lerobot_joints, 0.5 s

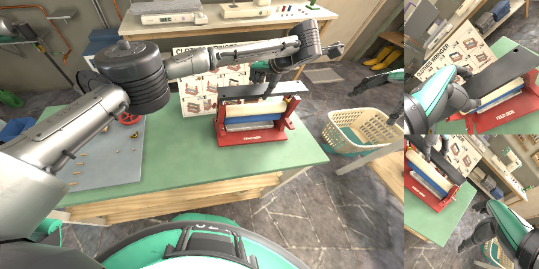R joints 65 94 -58 103 102 -56 -14, 465 -437 252, 0 1 -100, 93 36 0, 96, tips 15 -12 123, 21 106 124, 4 106 125, -13 107 122, -28 104 102. L joints 91 -10 -86 61 47 -88 83, 557 -153 216, 0 1 -100, -98 -21 -1, 51, tips 16 -13 124, 24 -80 125, 7 -80 125, -10 -43 56, -22 -42 51. Torso joints 282. Base. Head 6 50. Camera 113 8 545, 57 7 -82, 11 -99 -1
{"right_j1.pos": 65.4, "right_j2.pos": 94.5, "right_j3.pos": -58.1, "right_j4.pos": 103.0, "right_j5.pos": 102.0, "right_j6.pos": -55.9, "right_j7.pos": -14.2, "right_grip.pos": 100, "right_thumb_x.pos": 15.0, "right_thumb_y.pos": -12.1, "right_thumb_z.pos": 123.1, "right_index_x.pos": 21.1, "right_index_y.pos": 105.7, "right_index_z.pos": 124.2, "right_middle_x.pos": 4.0, "right_middle_y.pos": 106.3, "right_middle_z.pos": 125.3, "right_ring_x.pos": -12.5, "right_ring_y.pos": 106.7, "right_ring_z.pos": 121.6, "right_little_x.pos": -28.1, "right_little_y.pos": 104.4, "right_little_z.pos": 102.2, "left_j1.pos": 90.6, "left_j2.pos": -10.4, "left_j3.pos": -86.3, "left_j4.pos": 61.0, "left_j5.pos": 46.9, "left_j6.pos": -87.7, "left_j7.pos": 83.3, "left_grip.pos": 54, "left_thumb_x.pos": 16.0, "left_thumb_y.pos": -13.4, "left_thumb_z.pos": 124.4, "left_index_x.pos": 24.4, "left_index_y.pos": -79.7, "left_index_z.pos": 125.4, "left_middle_x.pos": 7.0, "left_middle_y.pos": -79.8, "left_middle_z.pos": 125.3, "left_ring_x.pos": -9.9, "left_ring_y.pos": -43.0, "left_ring_z.pos": 55.6, "left_little_x.pos": -22.1, "left_little_y.pos": -42.1, "left_little_z.pos": 50.8, "t1.pos": 281.6, "forward.pos": 0.0, "left.pos": 0.0, "turn_left.pos": 0.0, "pan.pos": 6.1, "tilt.pos": 49.9}

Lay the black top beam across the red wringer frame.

{"right_j1.pos": 65.4, "right_j2.pos": 94.6, "right_j3.pos": -58.1, "right_j4.pos": 103.2, "right_j5.pos": 102.0, "right_j6.pos": -55.8, "right_j7.pos": -14.2, "right_grip.pos": 100, "right_thumb_x.pos": 14.9, "right_thumb_y.pos": -12.0, "right_thumb_z.pos": 123.1, "right_index_x.pos": 21.1, "right_index_y.pos": 105.6, "right_index_z.pos": 124.3, "right_middle_x.pos": 3.9, "right_middle_y.pos": 106.3, "right_middle_z.pos": 125.3, "right_ring_x.pos": -12.6, "right_ring_y.pos": 106.7, "right_ring_z.pos": 121.6, "right_little_x.pos": -28.2, "right_little_y.pos": 104.3, "right_little_z.pos": 102.2, "left_j1.pos": 90.2, "left_j2.pos": -10.3, "left_j3.pos": -86.4, "left_j4.pos": 61.1, "left_j5.pos": 46.6, "left_j6.pos": -87.5, "left_j7.pos": 83.5, "left_grip.pos": 38, "left_thumb_x.pos": 20.1, "left_thumb_y.pos": -57.5, "left_thumb_z.pos": 109.3, "left_index_x.pos": 21.4, "left_index_y.pos": -56.4, "left_index_z.pos": 120.6, "left_middle_x.pos": 5.4, "left_middle_y.pos": -56.4, "left_middle_z.pos": 118.0, "left_ring_x.pos": -9.9, "left_ring_y.pos": -43.2, "left_ring_z.pos": 55.2, "left_little_x.pos": -21.7, "left_little_y.pos": -42.1, "left_little_z.pos": 51.0, "t1.pos": 281.8, "forward.pos": 0.0, "left.pos": 0.2, "turn_left.pos": 0.0, "pan.pos": 6.1, "tilt.pos": 49.9}
